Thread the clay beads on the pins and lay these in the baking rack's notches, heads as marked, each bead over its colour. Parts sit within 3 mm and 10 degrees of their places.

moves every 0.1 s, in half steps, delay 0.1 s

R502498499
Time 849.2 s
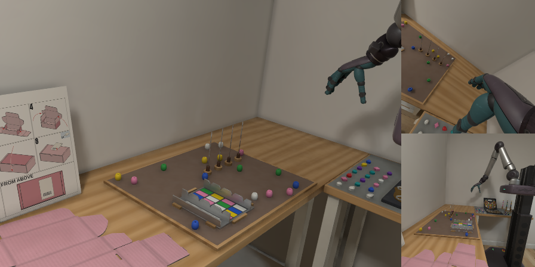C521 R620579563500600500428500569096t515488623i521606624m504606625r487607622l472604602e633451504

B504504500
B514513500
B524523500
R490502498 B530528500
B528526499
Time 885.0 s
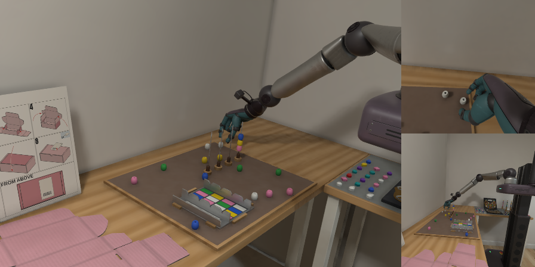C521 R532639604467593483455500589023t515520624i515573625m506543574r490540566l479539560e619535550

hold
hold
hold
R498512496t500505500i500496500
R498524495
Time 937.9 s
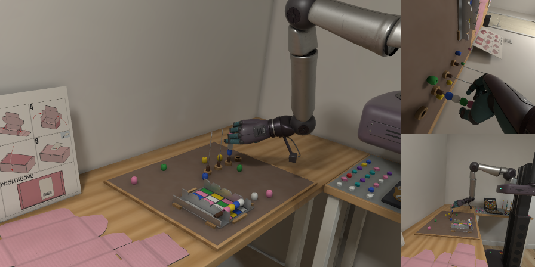C521 R536625565447543573419500441020t515522624i515572625m506544574r490540566l479539559e567516525

hold
R499502503t500505500i500496500
R498504505
R498504505i500496500
Rt500504500i500496500
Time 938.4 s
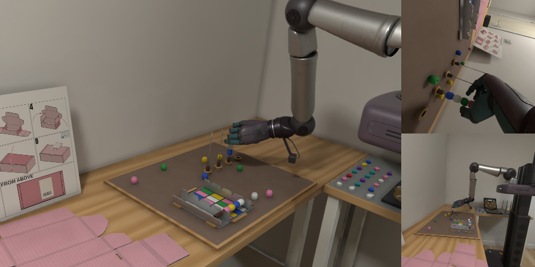C521 R535626565446543573420500440015t515526624i515569625m506544574r490540566l479539559e567517525

Rt500504500i500496500
Rt500504500i500496500
Rt500504500i500496500
Rt500504500i500496500
Rt499504500i500495500
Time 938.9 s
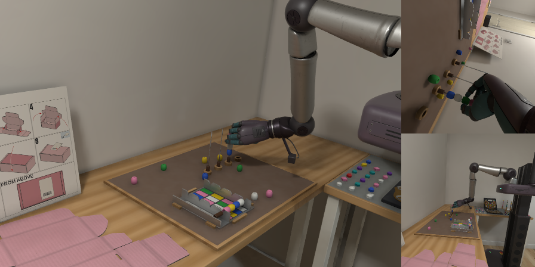C521 R535626566446543573420500441007t515531624i515564625m506544574r490540566l479539559e567517525

Rt500502499i500497499
Rt500507497i501492497m500500498r500500498l500500499
R502496499t501513495i502488495m500500497r500500497l500500497
R502492499t501514496i502487496l501500497
R503474497499502498500i502488496m500500497r500500497
R504456489496506495500m500500497r500500497l501501497
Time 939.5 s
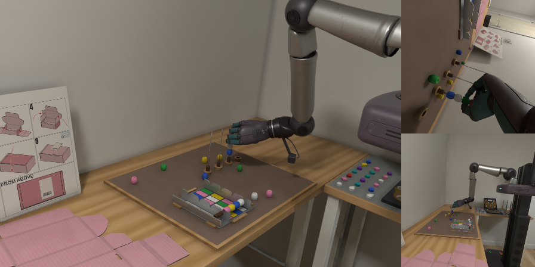C521 R535626566446543573420500441005t515533624i516561625m507544572r490540564l479539557e567517525

R506440475487516490500m500500497
R511434460476524486500m500500497r500500497
R513438450470530483500t502513496m500500497r500500497l500500498
R514446443466532482500
R513458442464534483500m500500497r500501497l500501498
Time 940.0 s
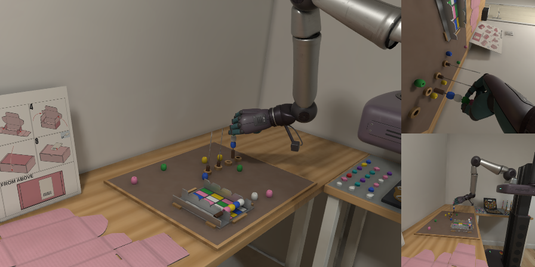C521 R537616561457553573414500449005t515533624i516561625m507544567r490540560l479540554e567502519

R509470441462534484500
R504480441463534486500
R500486441461534487500m500501498r499501499l500501499
R495490441460534489500
R493494440461534491500
